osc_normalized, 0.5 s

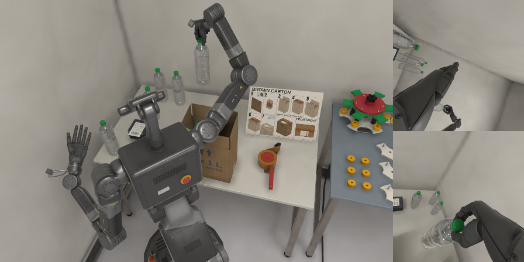R 425 -460 1392, 6 0 -100, 100 -7 6, 19, tips 15 28 124, 24 63 125, 7 61 125, -10 43 56, -22 42 51. L 347 252 1219, 12 -48 87, -92 27 27, 29, tips 56 -104 74, 27 -141 100, 4 -154 102, -18 -145 97, -40 -123 85. Base. Camera -804 197 2228, 62 -29 -73, -49 -87 -7

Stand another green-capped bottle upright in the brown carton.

[-0.010, -0.001, 0.005, -0.002, 0.004, 0.000, 0.93, 0.000, 0.000, 0.000, 0.000, 0.000, 0.000, 0.000, 0.000, 0.000, 0.000, 0.000, 0.000, 0.000, 0.000, 0.000, -0.009, -0.001, 0.003, 0.000, 0.000, 0.000, 0.41, 0.000, 0.000, 0.000, -0.001, 0.007, 0.006, 0.000, 0.000, 0.000, 0.000, 0.000, 0.000, 0.000, 0.000, 0.000, -0.362, 0.393, -0.457]
